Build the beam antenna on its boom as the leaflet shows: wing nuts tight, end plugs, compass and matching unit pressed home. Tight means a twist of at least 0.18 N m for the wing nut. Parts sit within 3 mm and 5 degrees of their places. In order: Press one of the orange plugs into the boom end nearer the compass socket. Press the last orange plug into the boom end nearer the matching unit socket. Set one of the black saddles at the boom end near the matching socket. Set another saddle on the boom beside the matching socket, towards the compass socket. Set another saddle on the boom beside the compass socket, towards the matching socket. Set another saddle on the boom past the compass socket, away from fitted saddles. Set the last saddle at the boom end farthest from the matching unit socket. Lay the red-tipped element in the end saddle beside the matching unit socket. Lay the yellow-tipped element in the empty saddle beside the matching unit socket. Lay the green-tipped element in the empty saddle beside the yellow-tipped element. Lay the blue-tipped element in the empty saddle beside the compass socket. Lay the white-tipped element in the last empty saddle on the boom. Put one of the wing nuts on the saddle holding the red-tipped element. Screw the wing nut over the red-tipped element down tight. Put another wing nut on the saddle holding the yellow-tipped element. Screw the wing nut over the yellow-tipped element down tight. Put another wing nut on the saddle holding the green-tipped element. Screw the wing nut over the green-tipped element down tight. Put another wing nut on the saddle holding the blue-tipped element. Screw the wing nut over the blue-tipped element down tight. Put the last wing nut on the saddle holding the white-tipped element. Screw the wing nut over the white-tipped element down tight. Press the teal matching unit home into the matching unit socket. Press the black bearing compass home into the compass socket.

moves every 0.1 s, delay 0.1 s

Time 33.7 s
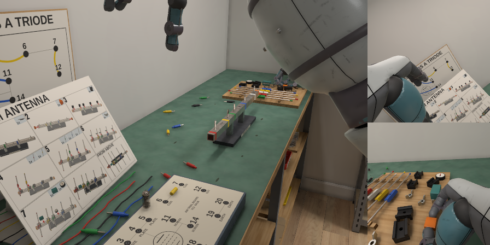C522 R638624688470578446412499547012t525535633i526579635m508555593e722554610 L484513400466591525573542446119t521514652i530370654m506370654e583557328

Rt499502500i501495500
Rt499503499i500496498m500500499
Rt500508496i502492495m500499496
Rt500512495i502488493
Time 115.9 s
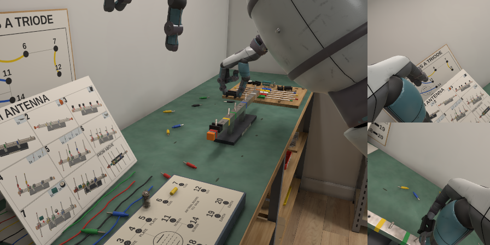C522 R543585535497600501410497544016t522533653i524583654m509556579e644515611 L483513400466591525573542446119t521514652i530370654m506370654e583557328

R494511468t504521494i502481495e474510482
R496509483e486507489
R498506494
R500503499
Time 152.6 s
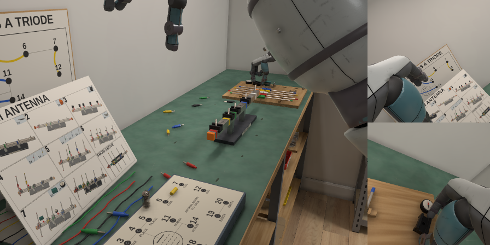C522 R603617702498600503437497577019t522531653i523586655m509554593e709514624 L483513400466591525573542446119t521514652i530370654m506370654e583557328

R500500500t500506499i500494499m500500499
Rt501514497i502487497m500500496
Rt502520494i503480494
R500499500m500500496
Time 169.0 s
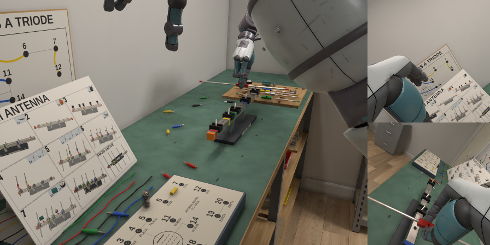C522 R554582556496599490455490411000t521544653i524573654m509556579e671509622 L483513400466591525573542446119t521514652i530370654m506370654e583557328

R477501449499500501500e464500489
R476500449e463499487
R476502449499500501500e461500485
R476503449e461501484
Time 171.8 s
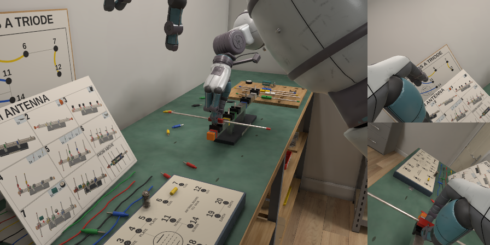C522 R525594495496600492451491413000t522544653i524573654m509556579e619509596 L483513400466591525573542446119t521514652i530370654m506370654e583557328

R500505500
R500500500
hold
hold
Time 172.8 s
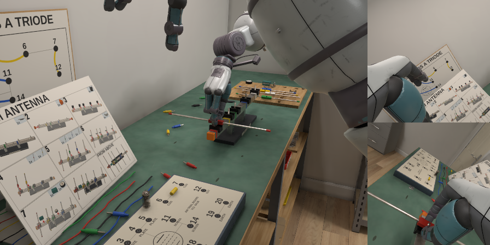C522 R526595495496600492451491413000t522544653i524573654m509556579e619510596 L484513400466591525573542446119t521514652i530370654m506370654e583557328

hold
Rt500499500
Rt500499500i500500499
Rt500498500i499501500
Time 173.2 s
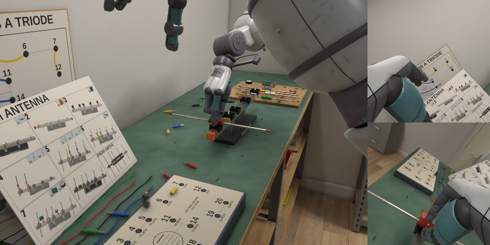C522 R526595494496600492451491413002t521543653i524575655m509556579e619510596 L484513400466591525573542446119t521514652i530370654m506370654e583557328

Rt500496500i499503500
hold
Ri500501500
Ri500499500m500500501
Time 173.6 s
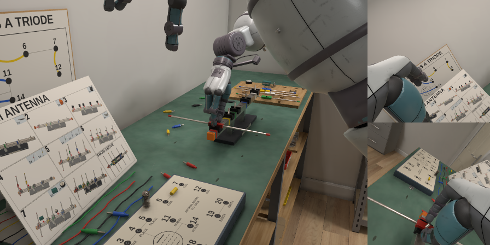C522 R526595495496600492451491413007t521540653i523578654m509556579e619510596 L483513400466591525573542446119t521514652i530370654m506370654e583557328

R500497500t500499500i500500501m500501504
R500493501t500498500i500501500m500498508
R500485502i500501500m500496507
R502479504m499499507
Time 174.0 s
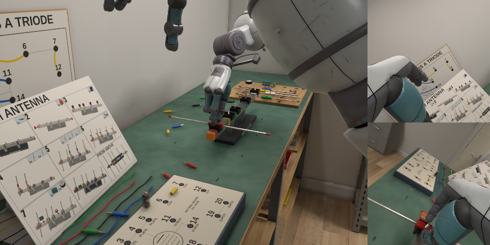C522 R525594495496600492451491413008t521538653i523578655m509555585e620509596 L483513400466591525573542446119t521514652i530370654m506370654e583557328

R506479513m499500506
R511485525m500502504e520493516
R515491538m500500503e528497522
R518497547m500500502e534501524
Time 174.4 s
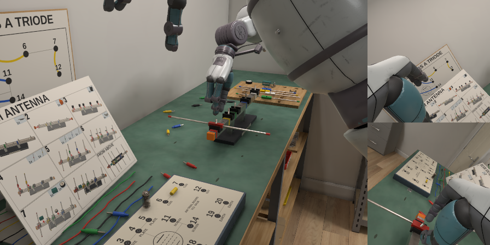C522 R528587500496600492451491413009t521537653i524578655m508554591e624506600 L483513400466591525573542446119t521514652i530370654m506370654e583557328

R521502551500499499500e538506525
R520500552e539505523
R521501551e539505521
R520501551e539504519
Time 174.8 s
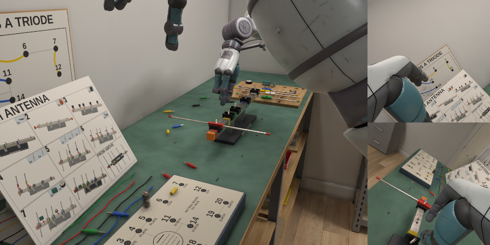C522 R536586520496600492452491413009t521537653i524578655m508554593e640507610 L484513401466591525573542446119t521514652i530370654m506370654e583557328

R521502551e537504516
R521502552501499499500e536503514
R520500552e535502513
R520501551e534502511
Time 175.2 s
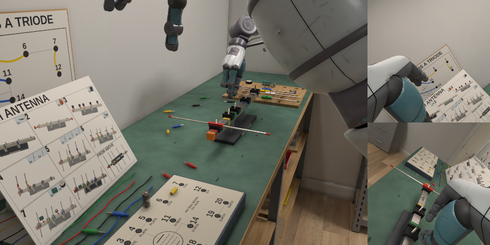C522 R544586542496600492452491413009t521537653i524578655m508554593e656509617 L484513400466591525573542446119t521514652i530370654m506370654e583557328

R521502551e533503510
R520500551e531500508
R521502551501499499500e529501507
R520500551e526500505
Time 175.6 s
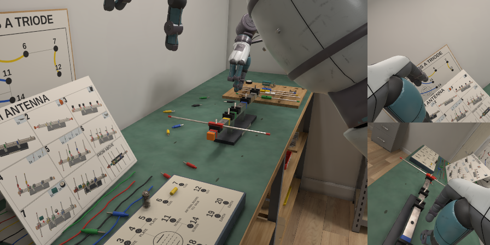C522 R554587566496600492453491412009t521537653i524578655m508554593e673510622 L484513400466591525573542446119t521514652i530370654m506370654e583557328

R520501552e524500504
R520501551e524500504
R520502551e521500503
R520502551e519500502
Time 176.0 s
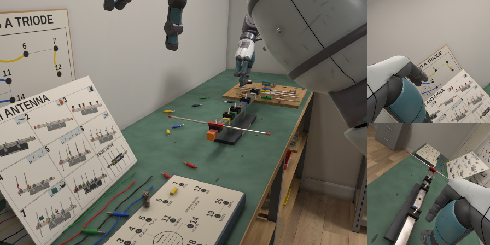C522 R562587585496600493453492412009t521537653i524578655m508554593e682510624 L483513400466591525573542446119t521514652i530370654m506370654e583557328

R520499552501499499500e517498502
R521502551501499499500e515500501
R521502551e513500501
R519499552e511498500
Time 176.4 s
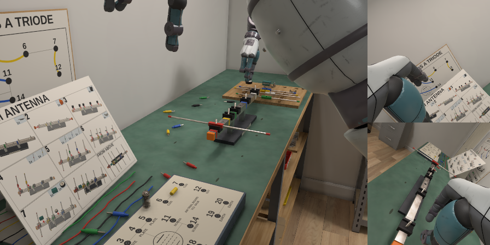C522 R570588606496600493454492412009t521537653i524578655m508554593e689511625 L484513400466591525573542446119t521514652i530370654m506370654e583557328

R521507551501500499500e505502501
R520509550e504503500
R519514548501499499500e500505499
R518518547e495506499
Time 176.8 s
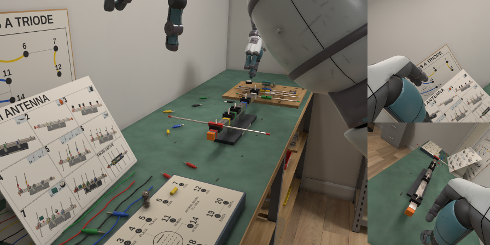C522 R579589627496600494454493412009t521537653i524578655m508554593e693511625 L484513400466591525573542446119t521514652i530370654m506370654e583557328

R519523546e492509499
R519524547502500499500e489510499
R518522546e486510498
R517522544e482511497
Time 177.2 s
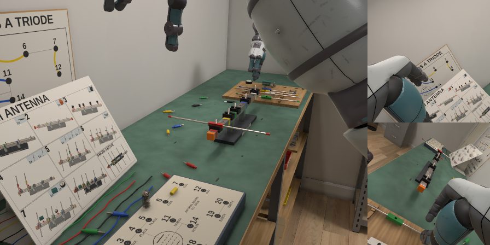C522 R587597647497600494455493411009t521537653i524578655m508554593e690515624 L483513400466591525573542446119t521514652i530370654m506370654e583557328

R514519536e482511497
R510514526501499499500e484508497
R504507514
hold
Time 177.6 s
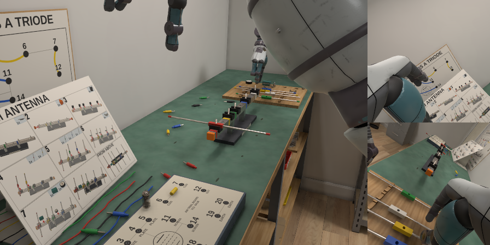C522 R593605662497600494455493411009t521537653i524578655m508554593e683519623 L483513401466591525573542446119t521514652i530370654m506370654e583557328

R500500500
hold
Rt500499500
R500506499t500503500i500497500
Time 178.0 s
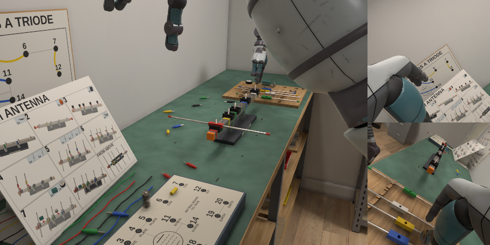C522 R594605664497600495455494411009t521537653i524578655m508554593e682519623 L484513400466591525573542446119t521514652i530370654m506370654e583557328

R502514498t500501500i500499500
R502520497t501505499i501495499m500500498
R502521498t500501500i500498500m500501500
R500519499i500499500m500500501
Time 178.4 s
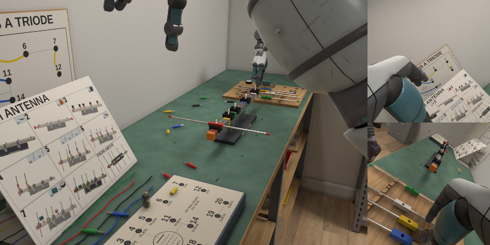C522 R594610663498600495456495411006t521539653i524576655m508554593e682521622 L483513400466591525573542446119t521514652i530370654m506370654e583557328

R500517500t500503499i500496499m500500499
R499511499t500501500i500500501m500500501
Rt500501500i500498500m500500499
Rt501504499i501495498m500500497
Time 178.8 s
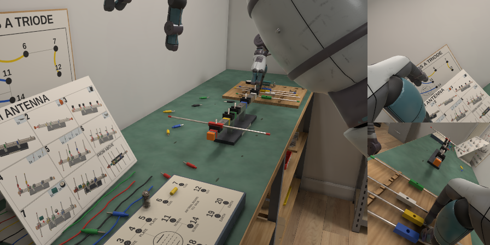C522 R594617663497600495455494411002t522542652i524573654m508554592e680525621 L483513400466591525573542446119t521514652i530370654m506370654e583557328

Rt500500501i500501500m500500501
Rm500500501
Rm500500502
Rt500497500i500503500
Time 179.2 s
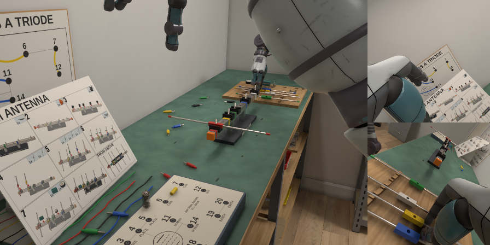C522 R594617662497600495455495411002t522542653i524573655m508554592e680525621 L484513400466591525573542446119t521514652i530370654m506370654e583557328

Rt500496500i500504500
hold
Ri499502500
R501500500
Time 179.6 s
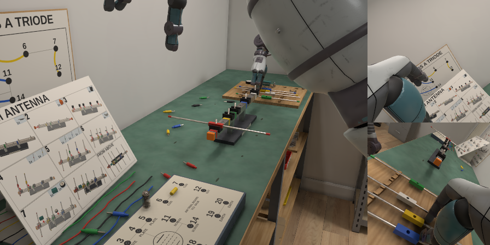C522 R594617662497600495455495411007t522539653i524577655m508555593e680525621 L483513400466591525573542446119t521514652i530370654m506370654e583557328

R505500499
R510500496
R514500494
R515500493e522492503
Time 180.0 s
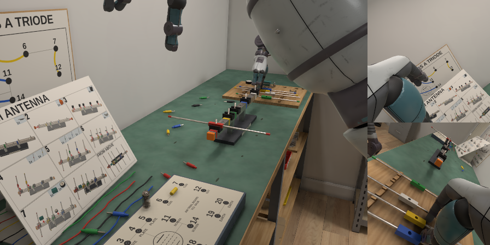C522 R596617661498600495456495411007t521539653i523578655m508555593e683525622 L483513400466591525573542446119t521514652i530370654m506370654e583557328

R515500493t500498500
R513500494
R508501496t500498501
Rt500497501
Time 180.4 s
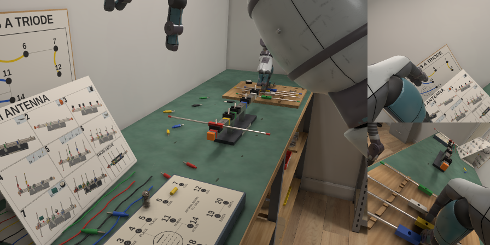C522 R602617658497600496455495411007t521539653i523578655m508555593e692522623 L484513400466591525573542446119t521514652i530370654m506370654e583557328

R501500500
hold
hold
hold
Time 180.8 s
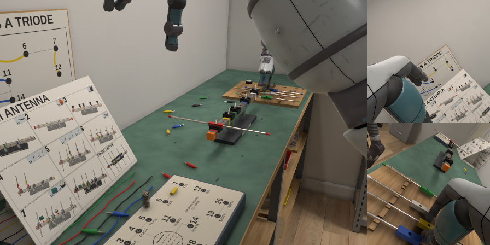C522 R603617658497600495456495411008t521538653i523578655m508555593e692522623 L483513400466591525573542446119t521514652i530370654m506370654e583557328

Rt501502500i500498500
Rt501505500i501496500
hold
Rt500505500i500496500
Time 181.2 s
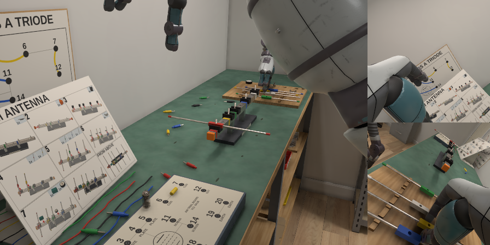C522 R603617658497600495455495411005t521540653i524576655m508555593e692522623 L483513400466591525573542446119t521514652i530370654m506370654e583557328

Rt500500499i499500500
Rt500504499i500496499m500500499
Rt501508497i501492497m500500496
Rt501511497i502489496
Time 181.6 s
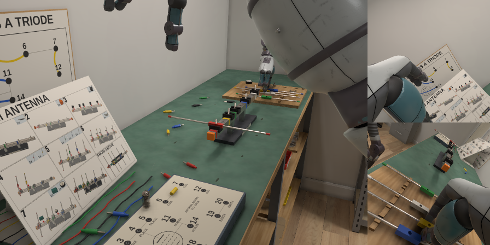C522 R603617658497600495455495411002t521542653i524574655m508555593e692522623 L483513400466591525573542446119t521514652i530370654m506370654e583557328

R500499500m500500496
R500495500t501511497m500500496
R500489500m500500496
R499481498m500500496
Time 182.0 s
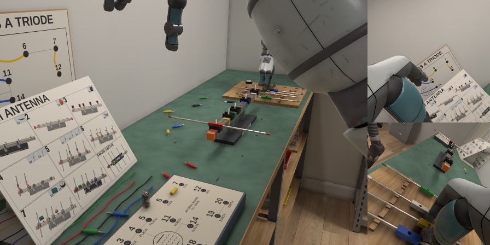C522 R603617658497600495455495411000t522543653i524573654m509555587e692522623 L483513400466591525573542446119t521514652i530370654m506370654e583557328

R497475493m500500496
R491471483
R486470472m500500496e513484502
R483470463499500501500e513484502
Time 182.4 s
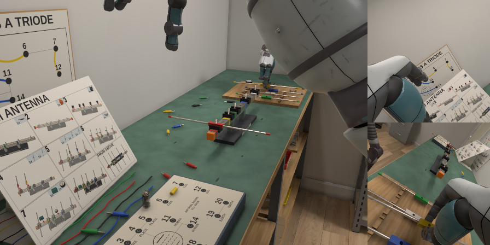C522 R601607655497600495455495411000t521543653i524573654m509555583e696518624 L484513401466591525573542446119t521514652i530370654m506370654e583557328

R481469459e510487502
R481470457m500501498e509490501
R480470457498500500500e506491500
R480471457e503492500
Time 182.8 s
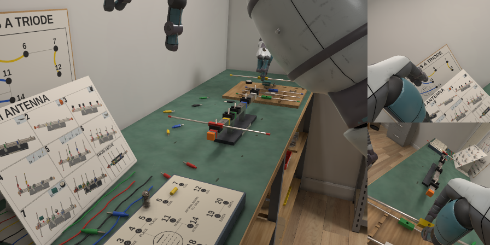C522 R593595639497600495455494411000t521543653i524573654m509555579e701512625 L483513400466591525573542446119t521514652i530370654m506370654e583557328

R479474457498500501500e500493500
R479482454498500501500e497496500
R478488452e493498500
R477495451498500501500e489500500
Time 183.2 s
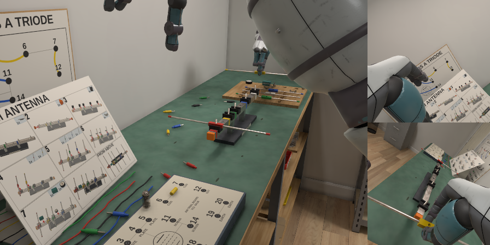C522 R585584621496600494455493411000t521543653i524573654m509556578e701509625 L484513400466591525573542446119t521514652i530370654m506370654e583557328

R476499450e486501500
R476500449e483502500
R476500449498500501500e481502500
R476500449e478502499
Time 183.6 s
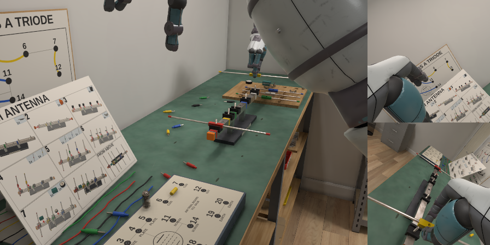C522 R575583600496600492455491411000t521543653i524573654m509556578e695509625 L483513400466591525573542446119t521514652i530370654m506370654e583557328

R477500450e477502498
R476499449499500501500e474503497
R477501449e473503497
R476501450498500501500e471502496
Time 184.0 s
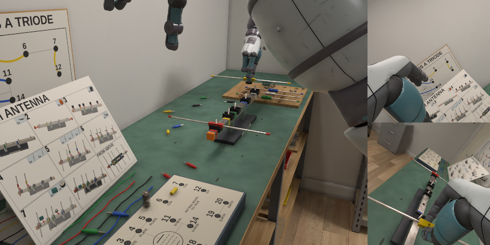C522 R565582578495599491455490411000t521543653i524573654m509556578e685510624 L484513400466591525573542446119t521514652i530370654m506370654e583557328

R476500450e469501495
R476501450e467503493
R477505449499501501500e466503492
R477505449e464503490
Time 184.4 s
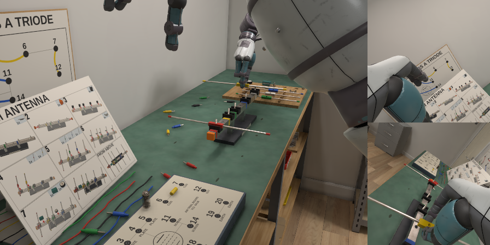C522 R555583557495599489455488411000t521543653i524573654m509556578e672511622 L483513400466591525573542446119t521514652i530370654m506370654e583557328

R477506449499500501500e463503489
R477506449e462503487
R478507452499500501500e463503486
R480508459e468503486
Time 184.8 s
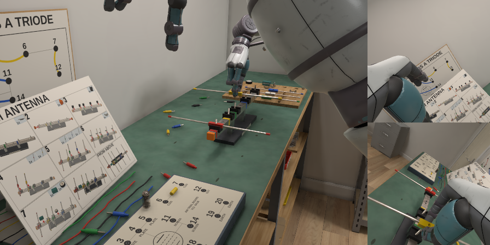C522 R546585536495599488455487412000t521543653i524573654m509556578e656511617 L484513400466591525573542446119t521514652i530370654m506370654e583557328

R485510469499500501500e475505488
R491509482e486504493
R497508493t503511497i501491498
R500504498
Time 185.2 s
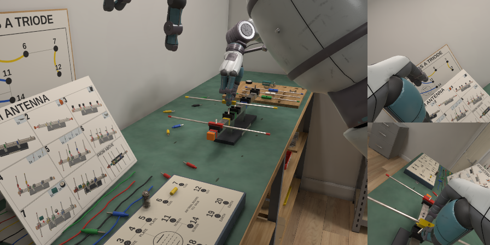C522 R539589522494599488455486412000t521543653i524573654m509556578e645513612 L483513400466591525573542446119t521514652i530370654m506370654e583557328

hold
hold
hold
R499500500500501500500
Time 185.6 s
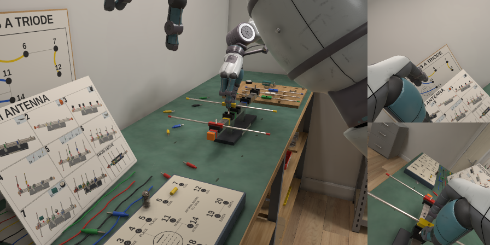C522 R539590522494599487455486412000t522544653i524573655m509556578e644513612 L484513401466591525573542446119t521514652i530370654m506370654e583557328

R499501500501502499500
R500502500502503498500
R500504500
R500505500
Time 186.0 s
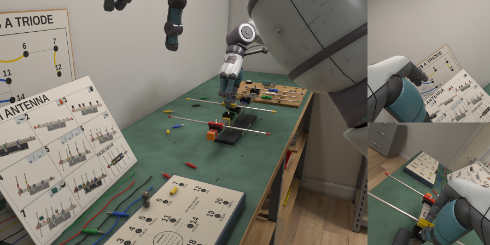C522 R539590522495599489453488413000t522544653i524573655m509556578e644512612 L483513400466591525573542446119t521514652i530370654m506370654e583557328

R500506501
R500505501
R500505500
R500506500
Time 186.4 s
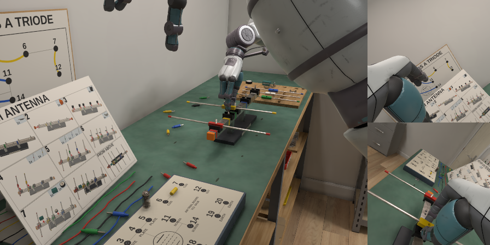C522 R539592522495599489452488413000t522544653i524573655m509556578e643513612 L483513400466591525573542446119t521514652i530370654m506370654e583557328

R500506500
R500506500
R500506500
R500505500
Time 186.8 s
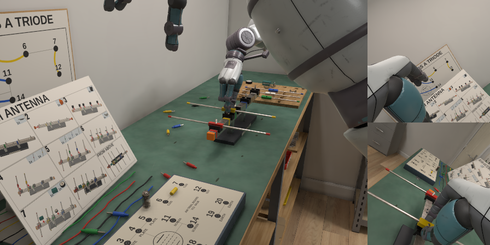C522 R539595522495599489452488413000t522544653i524573655m509556578e643514611 L483513400466591525573542446119t521514652i530370654m506370654e583557328

R500500500
Rt501509497i502489496
hold
hold
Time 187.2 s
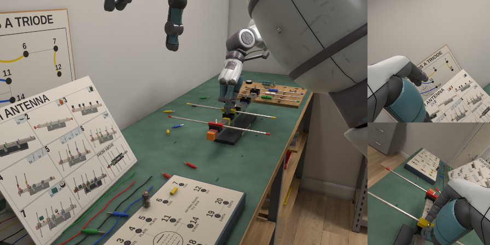C522 R539595522495599489452488413000t522544653i524573655m509556578e643515611 L484513400466591525573542446119t521514652i530370654m506370654e583557328

hold
hold
Rt501508498i501492498
Rt500503499i500497499
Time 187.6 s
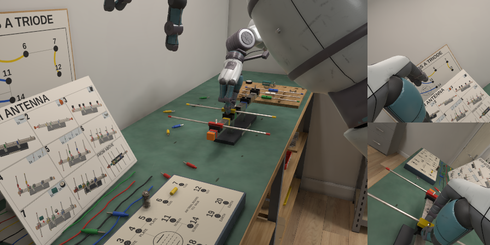C522 R539595522495599489452488413000t522544653i524573654m509556578e643515611 L484513400466591525573542446119t521514652i530370654m506370654e583557328

Rt500499500i500501500
hold
Rt500499500
Rt500499500i500501500
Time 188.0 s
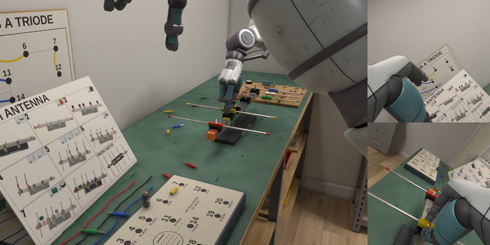C522 R539595522495599489452488413002t522542653i524575655m509556578e643515611 L484513400466591525573542446119t521514652i530370654m506370654e583557328

Rt500497500i499502500
Rt500493500i499506500m500500502
Rt500491500i499507500m500499506
Rt500494500m500496507
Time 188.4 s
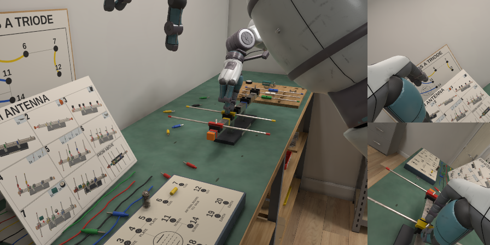C522 R539595522495599489452488413007t521539653i524577655m509556579e643515611 L483513400466591525573542446119t521514652i530370654m506370654e583557328

Rm500500506
Rm500500504
Rm500500503
R500496500m500500503
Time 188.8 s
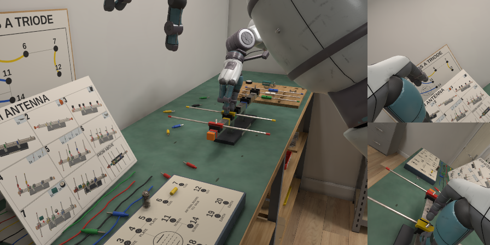C522 R539595522495599489452488413015t521534653i523583655m509554586e643515611 L483513400466591525573542446119t521514652i530370654m506370654e583557328

R500491501m500500503
R501482503m500500503
R504476507m500500503
R509476517m500500503e516488509
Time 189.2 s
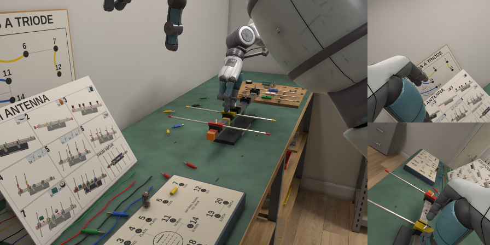C522 R539592522495599489452488413015t521533653i523583655m509554590e644513612 L483513400466591525573542446119t521514652i530370654m506370654e583557328

R515480529m500501502e524490512
R520485541500499499500e534493515
R523488548501499499500e538496515
R524489551e540497514
